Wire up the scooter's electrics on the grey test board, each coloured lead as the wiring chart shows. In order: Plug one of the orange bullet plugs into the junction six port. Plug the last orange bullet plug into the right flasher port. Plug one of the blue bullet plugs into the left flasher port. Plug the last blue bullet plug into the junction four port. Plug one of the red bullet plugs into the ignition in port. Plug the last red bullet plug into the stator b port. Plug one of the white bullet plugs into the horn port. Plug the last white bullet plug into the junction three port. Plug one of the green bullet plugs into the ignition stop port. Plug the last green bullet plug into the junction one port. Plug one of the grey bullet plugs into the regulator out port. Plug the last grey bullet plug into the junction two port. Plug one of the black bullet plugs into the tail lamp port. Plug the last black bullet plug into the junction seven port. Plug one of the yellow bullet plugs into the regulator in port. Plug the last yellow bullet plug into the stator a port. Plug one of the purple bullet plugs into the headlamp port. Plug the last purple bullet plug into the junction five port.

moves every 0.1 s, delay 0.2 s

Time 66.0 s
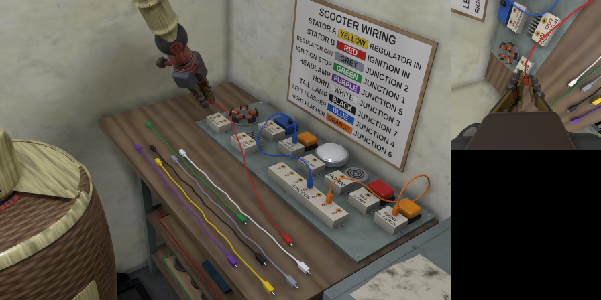C534 R485662559531584545475553419010e433519474

R530486503498491481500
R530487503498492481500
R531490503498493481500
R530493503497493481500
R530495504496493481500
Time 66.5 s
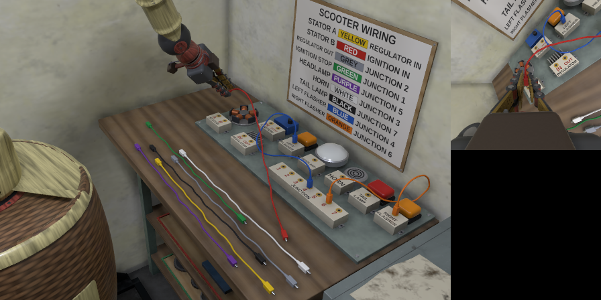C534 R501655561549572549506554416010e436520476

R529498504496493481500
R527503503495494481500
R526505503495494481500
R525508503494494481500
R523512503494495481500
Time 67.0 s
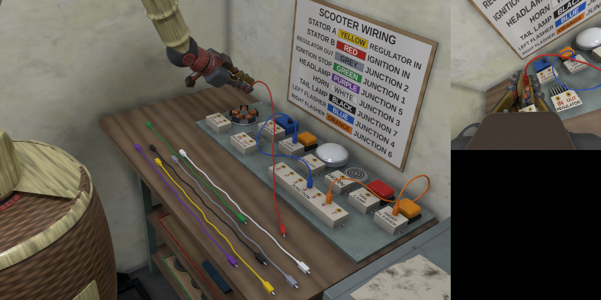C534 R516655564564557551532540414010e441529480

R520516503494495481500
R518520502493495481500
R515524502492496481500
R512527501493496483500
R508526501495498488500
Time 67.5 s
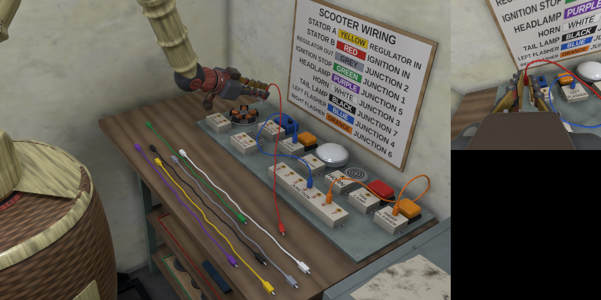C534 R527663567576540552550515415010e445548486

R505522499498499493500
R502512499499500497500
hold
hold
hold
